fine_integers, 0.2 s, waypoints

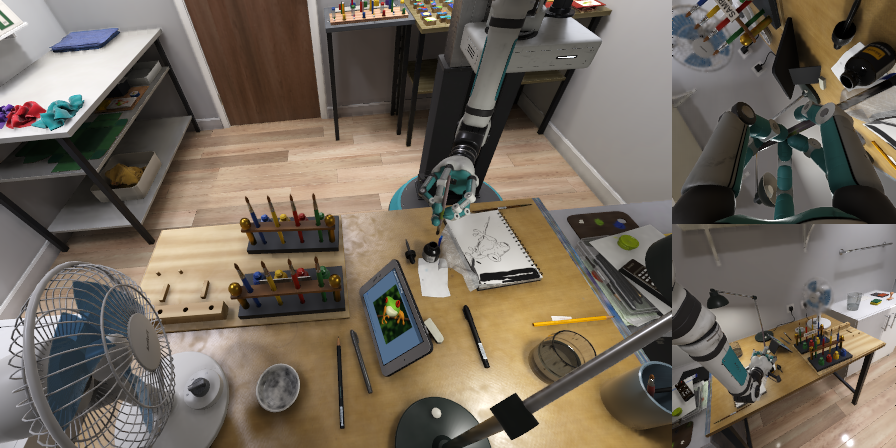R 647 -289 148, 87 -44 -23, 45 89 0, 7, tips 0 -7 131, 28 -4 148, 6 12 134, -7 12 134, -29 -6 149. Base. Camera 1112 -471 668, -65 -7 -76, -2 100 -7
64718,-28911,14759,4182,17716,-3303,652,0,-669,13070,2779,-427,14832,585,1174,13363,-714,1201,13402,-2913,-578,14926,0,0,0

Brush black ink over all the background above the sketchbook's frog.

64894,-28886,14051,4211,17844,-3283,0,0,-644,13077,2561,98,14678,431,588,13073,-445,654,13006,-2587,83,14732,2,-11,0
